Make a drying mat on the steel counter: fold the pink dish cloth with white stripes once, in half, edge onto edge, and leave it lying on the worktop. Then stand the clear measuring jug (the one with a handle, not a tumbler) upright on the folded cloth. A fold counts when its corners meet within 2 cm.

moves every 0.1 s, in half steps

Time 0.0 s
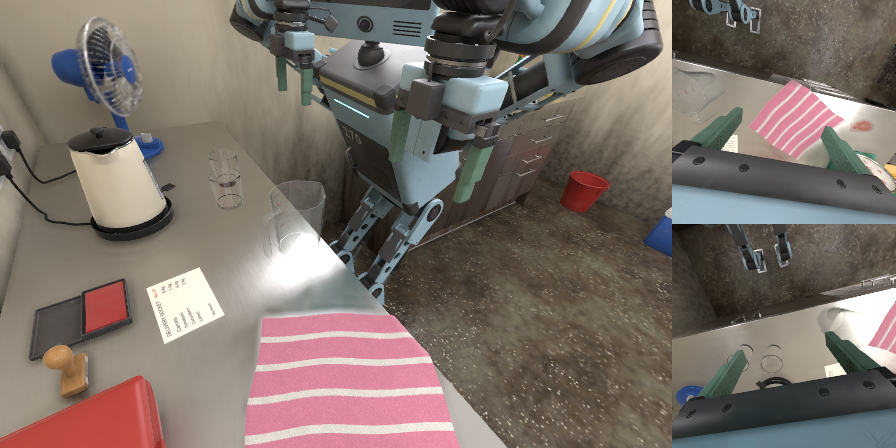C538 R476551434500600500553501415110e442518499 L530548341499600500554501416110e597509377

R500500500500500500494
R499506492 L499502498500504500500
R499518481500500500487 L497508499500508500500
R498532467497500499500 L495516498500514500500
R497544452497500499485 L490524495500522500500
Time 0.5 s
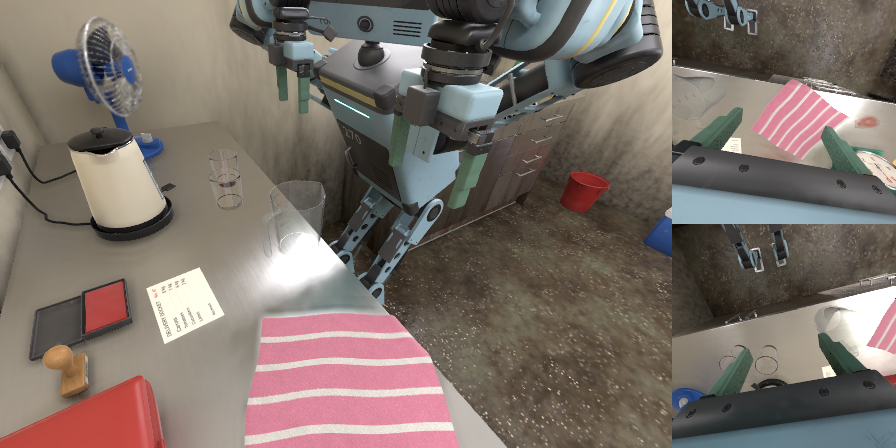C538 R476556428500600499553499415085e442520496 L530551341499600500547501412110e597510376

R496554442497500499500 L487530494500528500500
R497560433497500497483 L487534494500534500500
R496562431 L487534494500536500500
R496562431497502499487 L485536493500536500500
R496558437496502500500 L485538493500536500500
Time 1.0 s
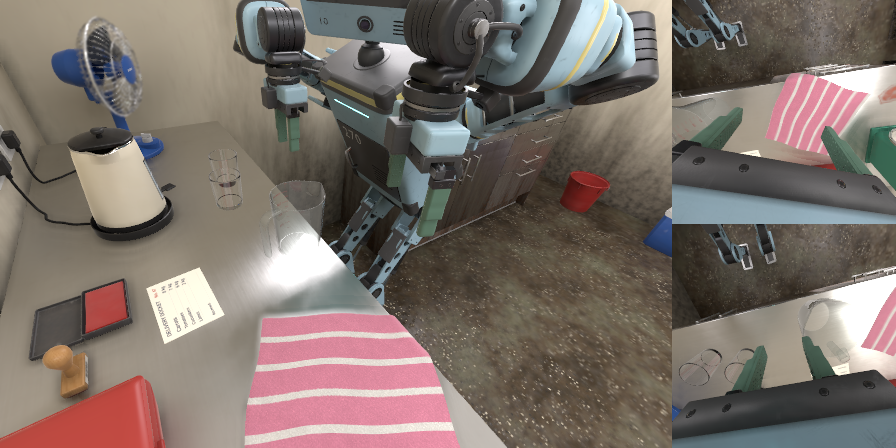C538 R474573410502600498552497415050e446530484 L526560339499600500515500401110e596515371

R497550446496500500500 L487538494500536500500
R498532465e507538474 L490526497500526500500
R499512485e496540484 L495510498
Re492538490 L498500501500502500500
Re494540489
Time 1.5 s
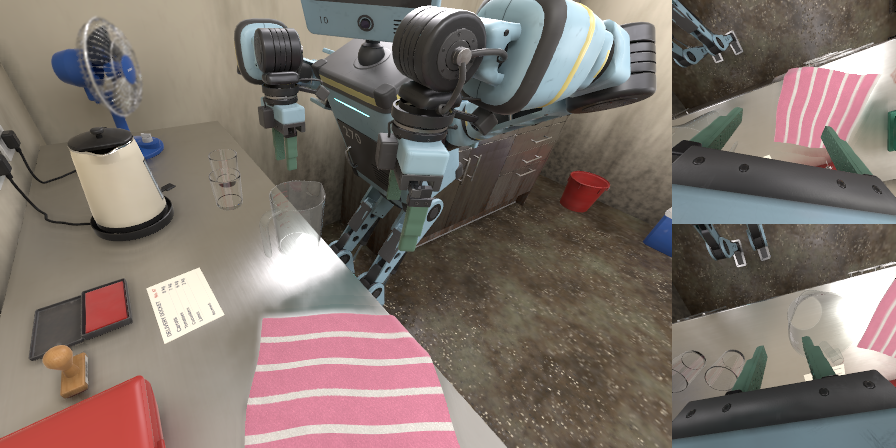C538 R474578404502600496553495415050e447540477 L524565339500600500500500400110e595518368

R499504498500500500496e497536491 L500504500500502500500
R500510489 L494516496500516500500
R501512485497500499500 L489528493500530500500
R498510490 L487538494500534500500
R499502496500500500500 L485536495500536500500
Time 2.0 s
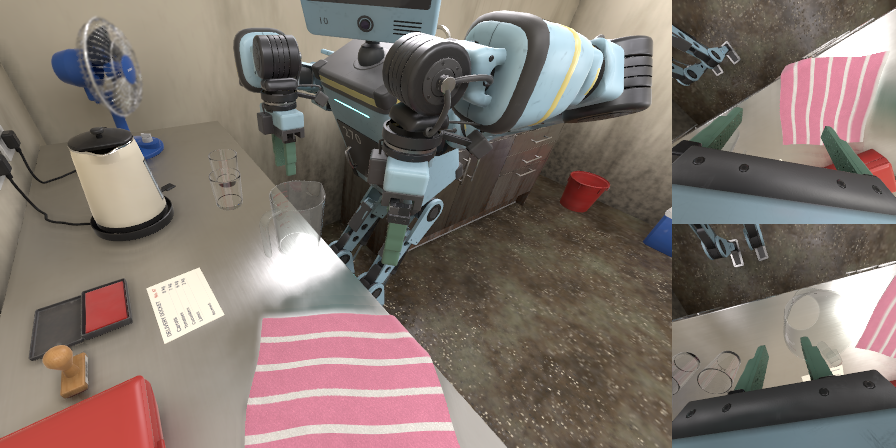C538 R474581402503600495552494415046e448546475 L521571337500600501478500402110e594521365

R500500500 L485536495500536500500
L486536492500536500500
L486538492500536500500
L485536495500536500500
L485536495500536500500
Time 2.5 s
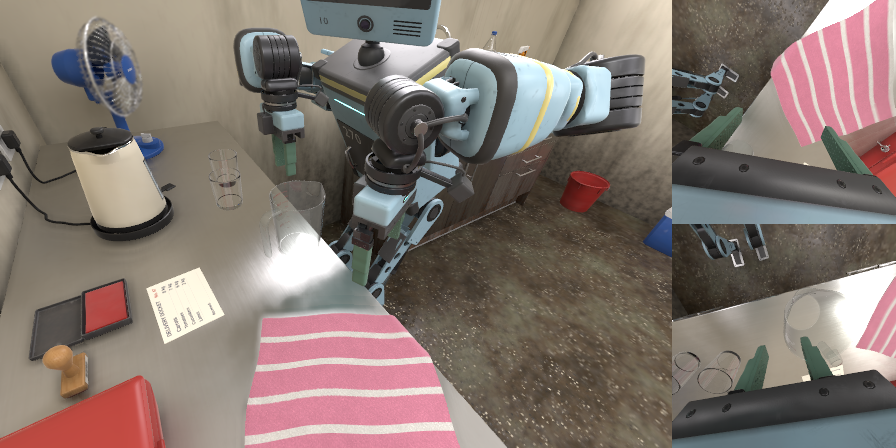C538 R474581402503600496553495415046e448545474 L517582336500600501446501416110e591525361

L486536492500536500500
L486536492500536500500
L487536494500536500500
L485536495500536500500
L485536495500536500500
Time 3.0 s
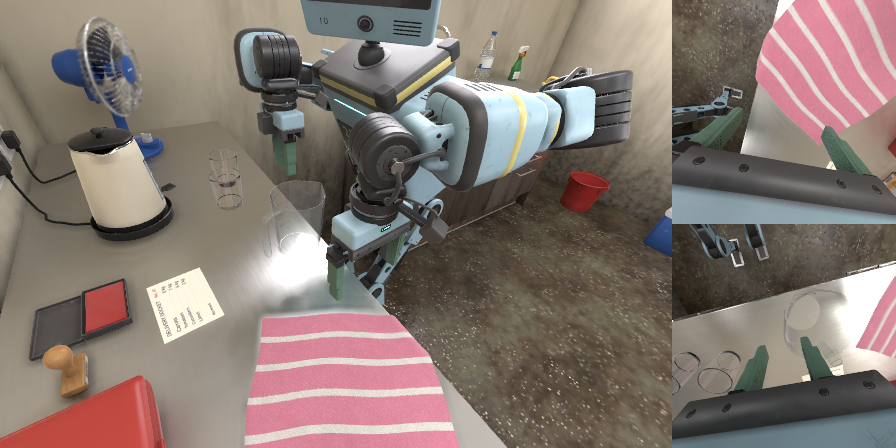C538 R474581402503600496553495415046e448545474 L514592334501600501420501440110e587529358

L486536492500536500500
L486536492501536502500
L485536495501536502500
L485536495500534500500
L485536493498534501500
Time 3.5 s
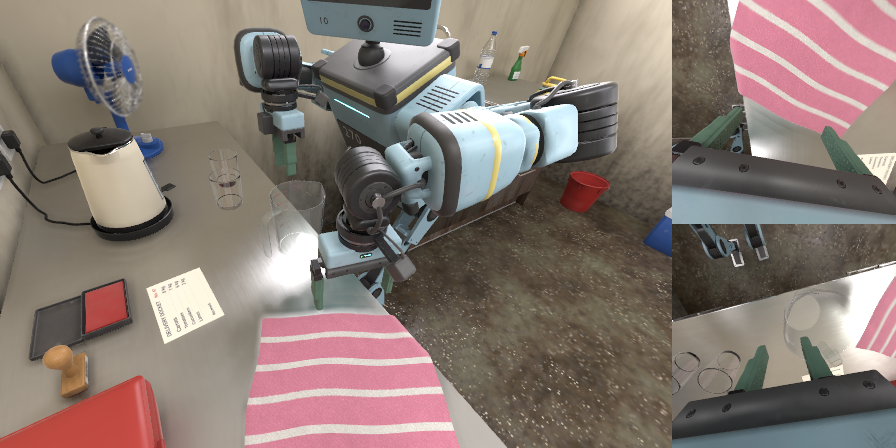C538 R474581402503600496553495415046e448545474 L510602332500600500404500471110e582532356

L487534494498534501500
L492526495500528500500
L492518496500520500500
L495512498500512500500
L497508499500506500500
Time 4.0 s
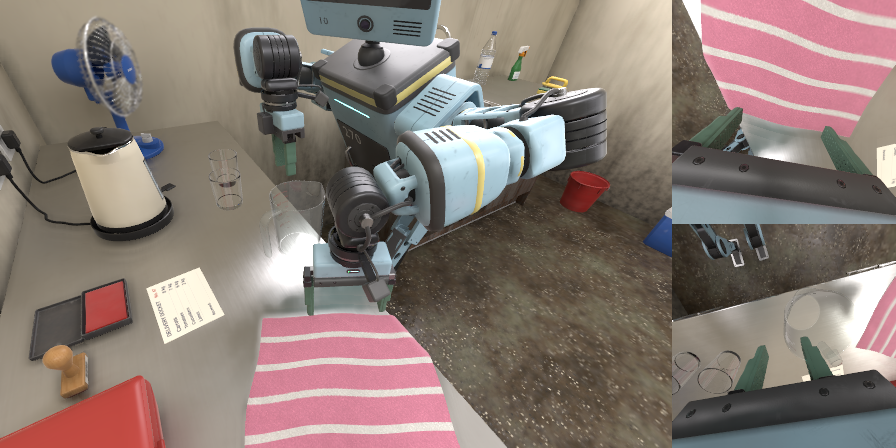C538 R474581402503600496553495415046e448545474 L508608331500600500400500490110e579534354

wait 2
L500500500500500500500
hold
R500504500 L500504500
R501522497500498500500 L501520502
R500544494 L500538504
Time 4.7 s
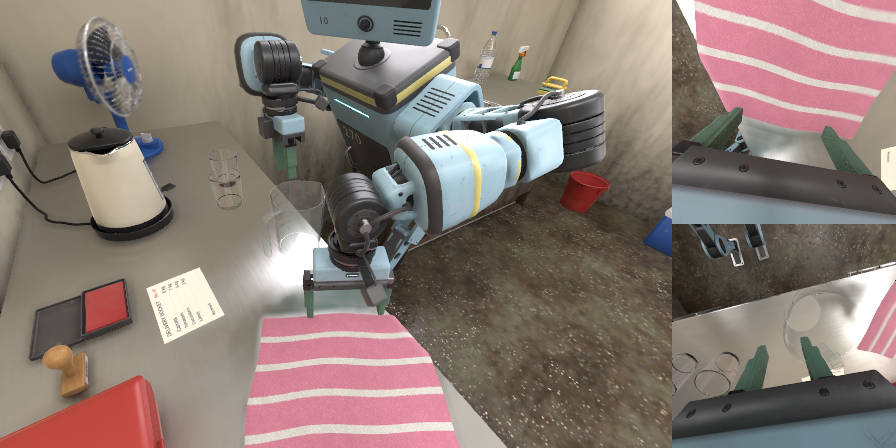C538 R474584401503600496553495416046e448547474 L507611331500600500400500491110e579535354

R500564494500498500500 L499548503
R500574496 L499546503
R501564497 L500536504
R502546499500500500460 L499524503
R499522498500500500460 L498518501
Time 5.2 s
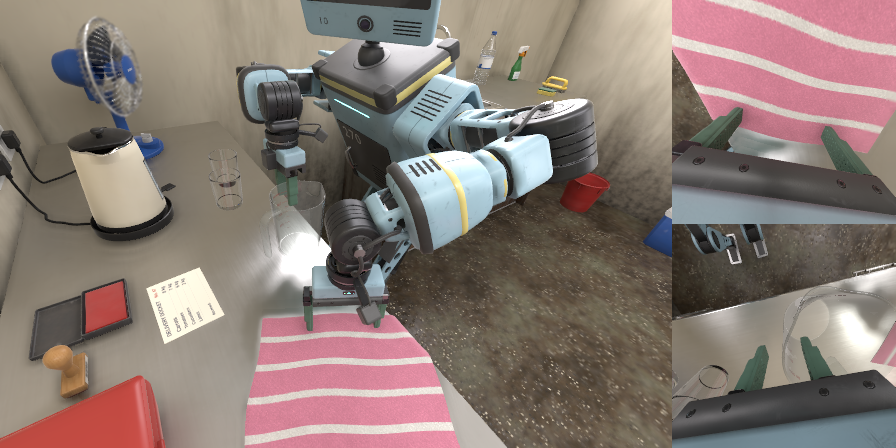C538 R474600400503600496554495416046e446555474 L507621332500600500400500491110e576538353

R500508500500500500460 L500518500
R500500500 L501518502
L501516502
R500498500500500500461
L502510499
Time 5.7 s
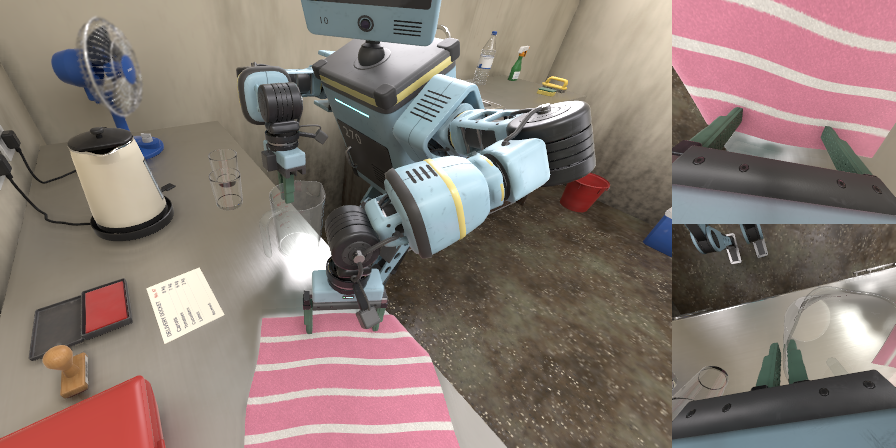C538 R474600400503600495554495416005e446556474 L507624332499600500400499491110e576539352

hold
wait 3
R499502496
hold
hold
hold
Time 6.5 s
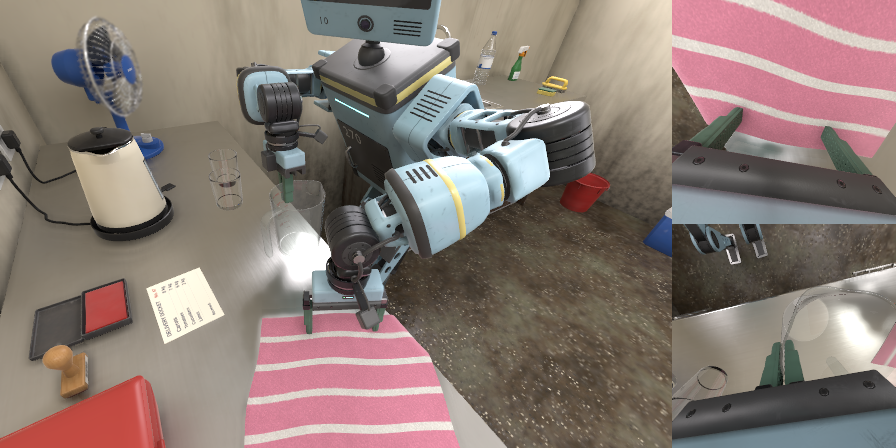C538 R474600400503600495554494416004e446556474 L507624332499600500400499491110e576539352

R499482503 L502508499
R501464508500502500500
R504466511500512500500
R505480513500524500500 L501506502
R506490511500530500500 L490506514499496498500
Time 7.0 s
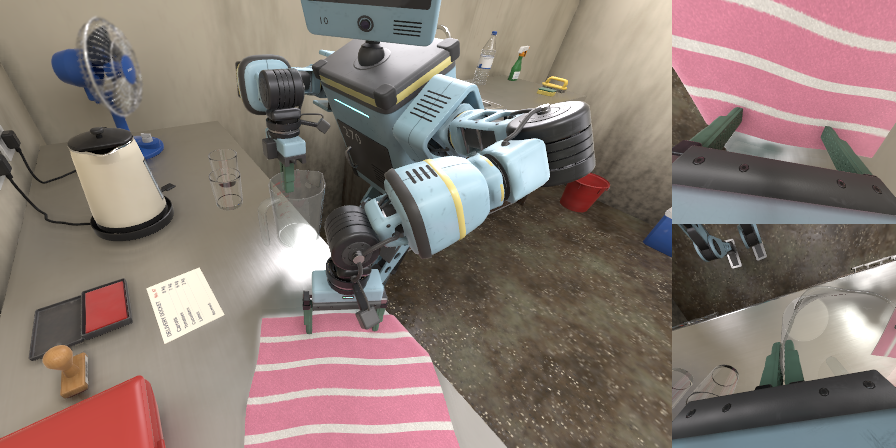C538 R475594403502600495546495411004e445553475 L507624332499600500400499491110e576539352

R503494509499534498500 L477506530500492500500
R503496509499534498500 L463506544502486499500
R503496509499534498500 L454506553502482499500
R503498509500534500500 L451506559500482500500e444474510
R502498510500536500500e495486508 L453506562500482500500
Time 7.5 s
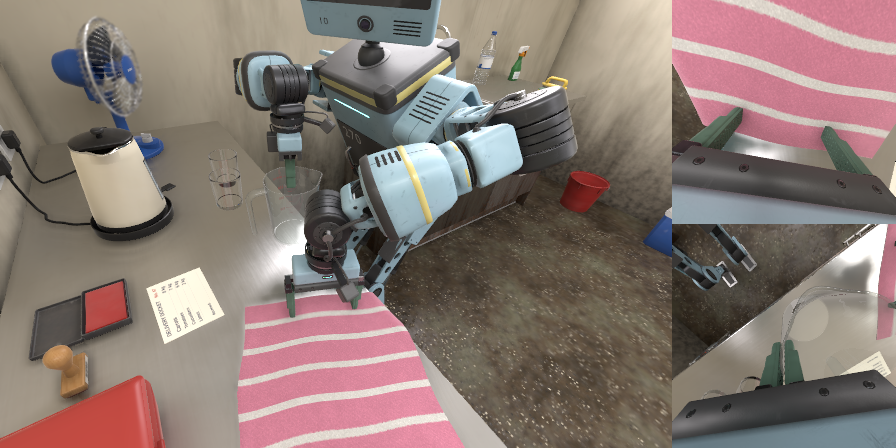C538 R476593405501600495514495401004e443551477 L497624344500600500402500478110e565534354

R502498512500536500500e495486508 L453506562500482500500
R504498511499536498500 L453506562500482500500
R505502513499534498500 L453506564500482500500e452502507
R505498513500534500500 L453506564500484500500e460516500
R505498513500534500500 L455506563500486500500e459524498
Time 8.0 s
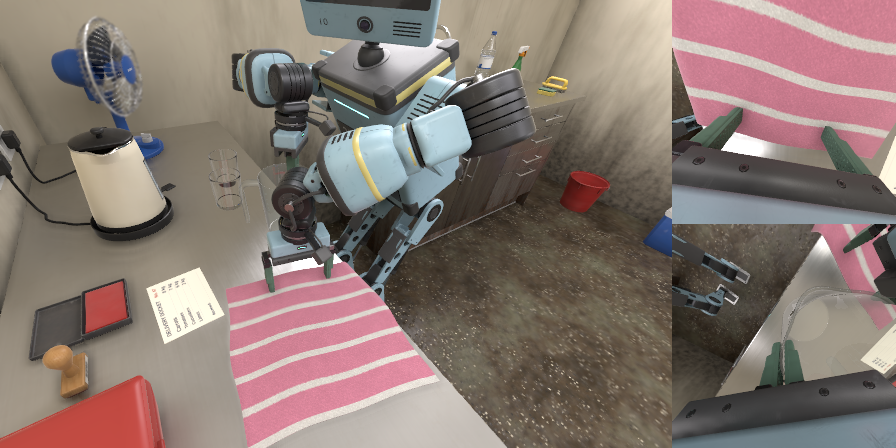C538 R477593409500600495484495401004e442549479 L485624360500600500407500464110e552532356

R503498514500534500500 L455506563500486500500e457526499
R503500514500536500500 L456506565501486502500e456526501
R500500513500536500500 L457506567501486502500e456526503
R500500513500534500500 L458506565500486500500e454536502
R502500512498534501500 L460506560501488502500e456536503
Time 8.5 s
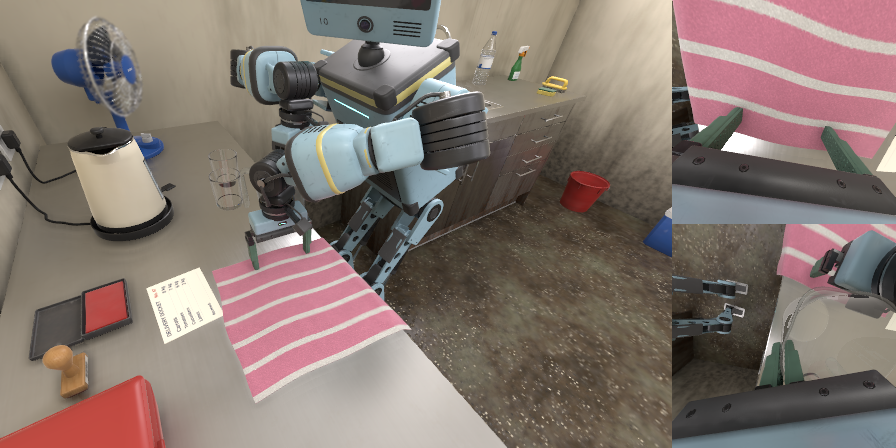C538 R478592414497600496448495415005e440547481 L472624378501600501413501450110e540539356

R501502508498532501500 L468506552499492503500e463530505
R498502507497534499500 L481504541497496499500e472518506
R496502506497534499500 L492486524496500500500e487502505
R493502509500534500500 L499464509496500500490
R490504519500536500500 L508444480
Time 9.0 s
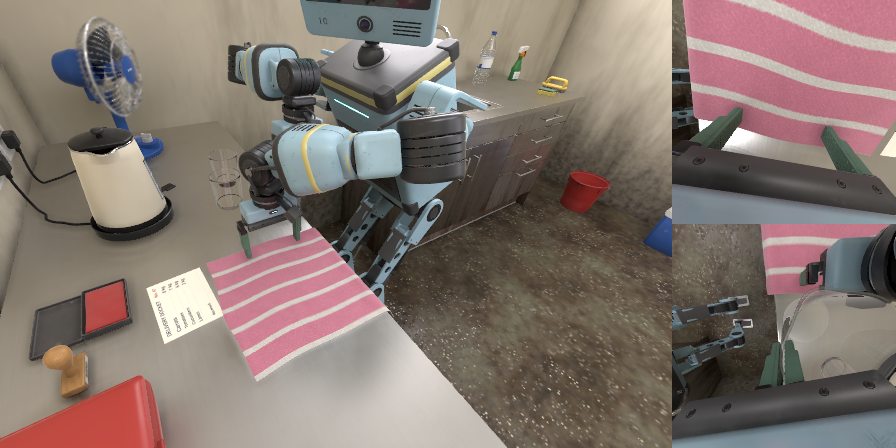C538 R478592418496600496423494436005e438546484 L467621385501600503416502446106e536543357

R488504532502534499500 L519442446494502502480
R483500536500534500500 L525462418
R481500535500536500500 L529482404497500499486
R481502530500534500500 L529494400
R482504526500532500500 L529492400498500501485e543520484
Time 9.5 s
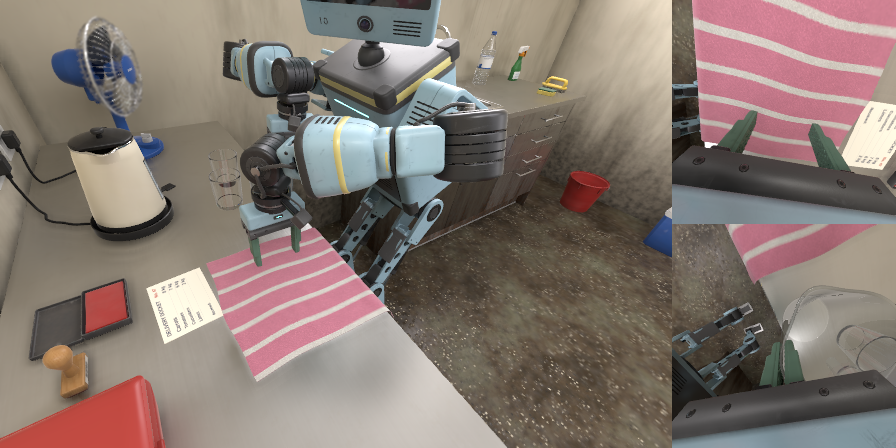C538 R474593427495600498406495466004e433545491 L474612363500600501416500446073e549541353

R485514523500524500500 L530492402
R488522519500514500500 L532494401500500500486
R492524512501506502500 L529494400
R498522505 L528494402499500498489
R500518500 L527494411
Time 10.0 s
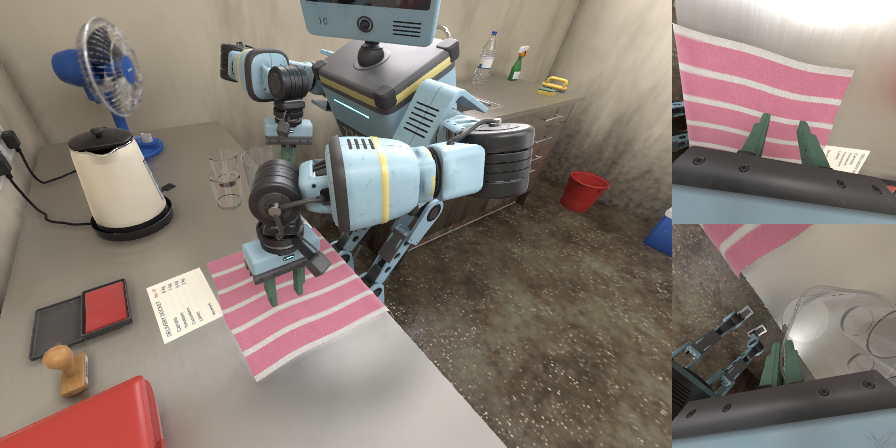C538 R471598431495600499403495478004e430547495 L482609336500600501416500446034e557545351

R500514500500500500540 L524494425500500500497
R500508500500500500540 L516496445
R500504500500500500540 L509498467
L503500484
R500496500 L500500496
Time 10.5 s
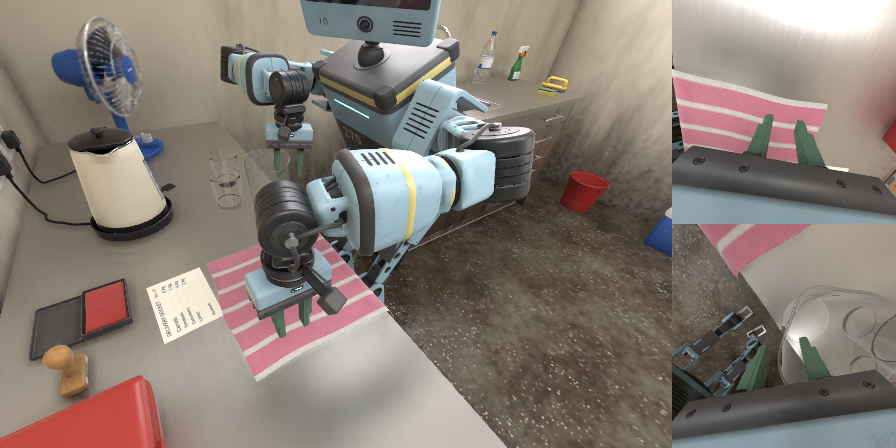C538 R471600431495600499403494478047e430548494 L486609322500600501416500447031e557546350

R501480502
R503458501
R504434499
R504420492500498500496
R497432469499490496500
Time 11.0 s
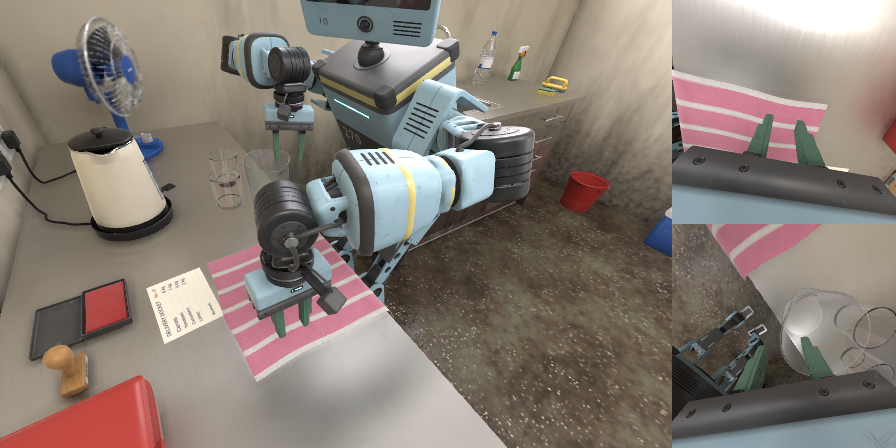C538 R472587430495600498403494478042e432541494 L486608322500600501416500446031e557546350

R491454441496480495496
R485478418493472494500
R482494406491466493495
R482502404491466493500
R482506404490468495497
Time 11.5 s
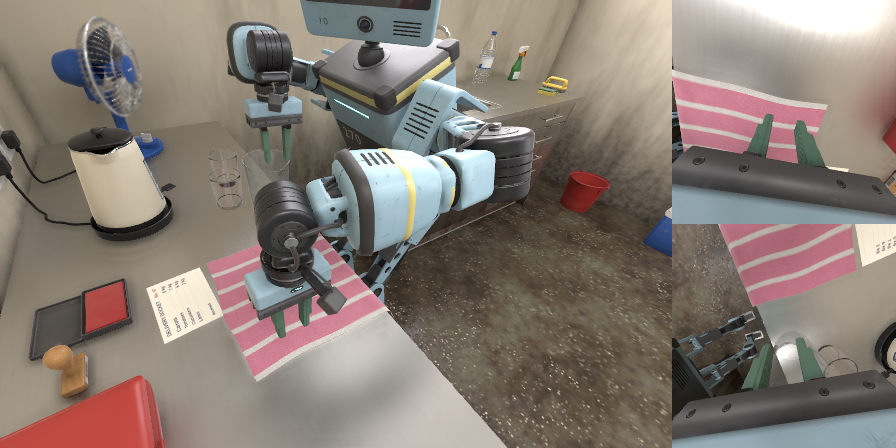C538 R468580409503600492412499453033e440543483 L486609322500600500416500446031e557546350

R481522413490474495500
R479542425492480495500
R477570444494492496500
R478590463495504498500
R480592473497508497500
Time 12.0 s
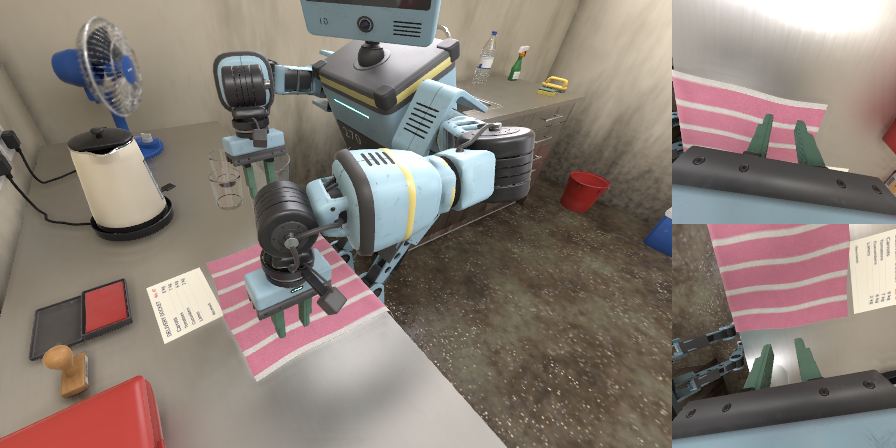C538 R462594391509599487418500442030e447553473 L486609322500600500416500446031e557546350

R483582478497508497500
R487560483497506499500
R490540491
R494520496500502500500
hold
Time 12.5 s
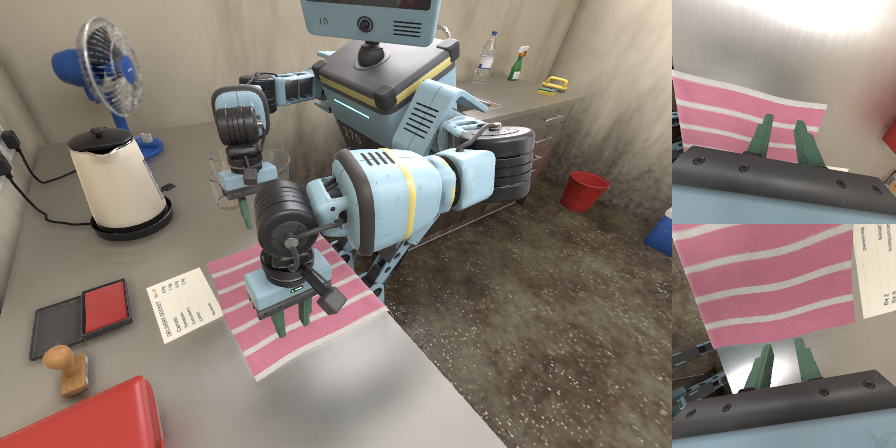C538 R459609387510599486416500446030e448561472 L486608322500600501416500446031e558546350

hold
R500500500
hold
hold
R501500502
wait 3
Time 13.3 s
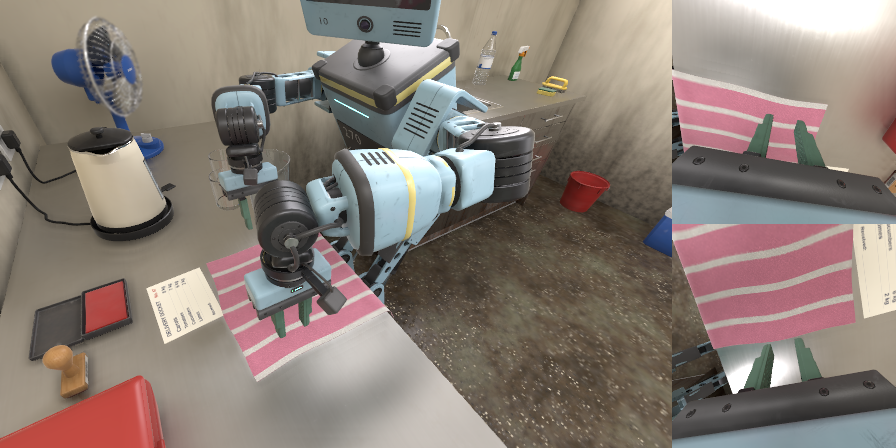C538 R459609387510598486416500446030e447561472 L486609322500600501416500446031e557546350

R507514502 L515512507
R516530503 L532524516
R522542502 L549536522
R522546502 L557542526
R516540503 L552542526
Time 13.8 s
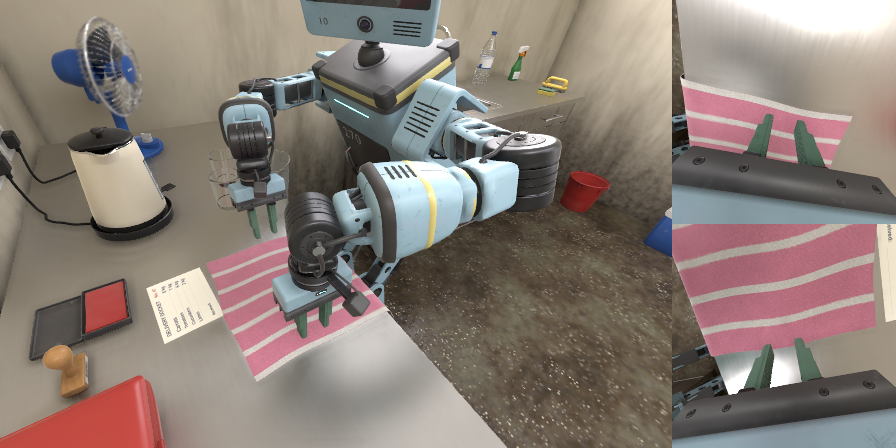C538 R463618388510599486416500446030e447565472 L495616327500600500416500446031e569549349

R510526503 L540534521
R505520502 L526526512e527518498
R503518501 L513520506e515516499
R502516499 L505520502
R500516500 L503518501
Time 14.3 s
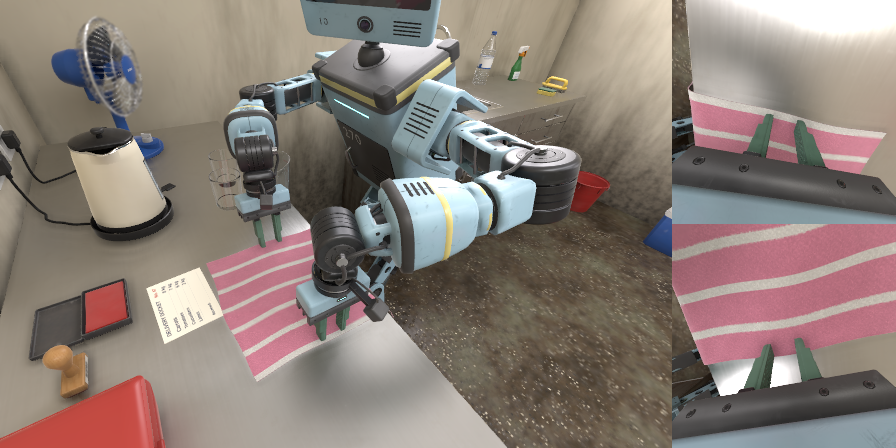C538 R465624388510598486416500446030e447569472 L502623330500600500416500446031e575553349

L500508500
hold
R499510498500500500500
hold
hold
R500510500500500500490 L502508499499500498490
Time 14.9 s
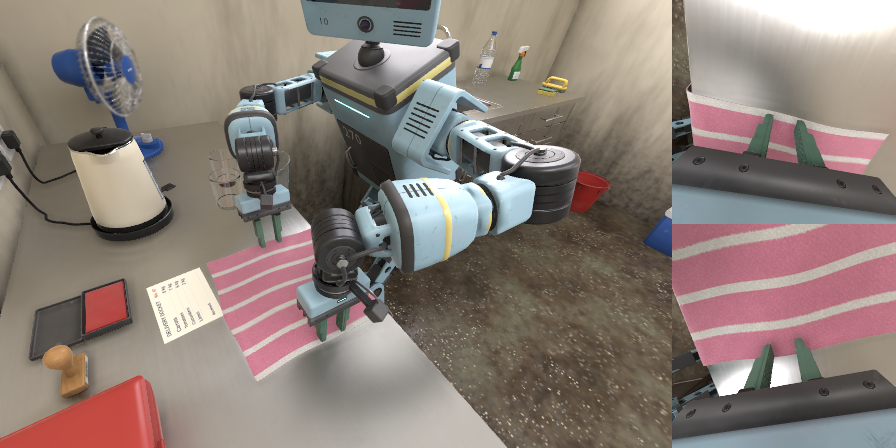C538 R465624388509598485416500446030e447569472 L502623330500600500416500446031e575553349

R500510500500500500490 L502508499499500498490
R499510498500500500490 L500508500500500500490
R499510498502500499490 L499508498502500499490
R499510498502500499491 L499508498502500499491
R499510498500500500495 L501508497500500500494
